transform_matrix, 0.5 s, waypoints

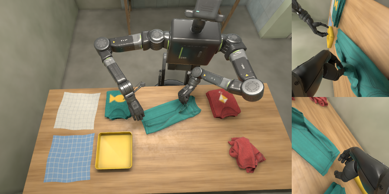R 428 -302 103, 0 0 -100, 80 60 0, 35, tips 15 22 124, 21 72 125, 4 72 125, -12 72 122, -28 75 109. L 322 -1 82, 57 23 -79, -37 93 0, 0, tips 16 -40 123, 16 -55 124, 7 -45 63, -10 -43 56, -22 -42 51. Base. Camera 758 -221 1074, -42 -4 -91, -9 100 -1
right matrix: -0.596 0.803 0.002 0.428 0.803 0.596 0.001 -0.302 -0.001 0.002 -1.000 0.103; gripper: 0.035; thumb: 0.015 0.022 0.124; index: 0.021 0.072 0.125; middle: 0.004 0.072 0.125; ring: -0.012 0.072 0.122; little: -0.028 0.075 0.109
left matrix: -0.729 -0.373 0.574 0.322 -0.293 0.928 0.231 -0.001 -0.619 0.000 -0.785 0.082; gripper: 0.000; thumb: 0.016 -0.040 0.123; index: 0.016 -0.055 0.124; middle: 0.007 -0.045 0.063; ring: -0.010 -0.043 0.056; little: -0.022 -0.042 0.051
base: 0.000 0.000 0.000

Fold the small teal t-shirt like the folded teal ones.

right matrix: -0.596 0.803 0.002 0.429 0.803 0.596 0.001 -0.302 0.000 0.002 -1.000 0.103; index: 0.021 0.073 0.125; ring: -0.013 0.072 0.122; little: -0.028 0.076 0.109
left matrix: -0.689 -0.373 0.622 0.305 -0.275 0.928 0.252 -0.007 -0.671 0.002 -0.742 0.052; thumb: 0.016 -0.046 0.121; index: 0.017 -0.050 0.121; middle: 0.007 -0.044 0.063; little: -0.021 -0.041 0.051
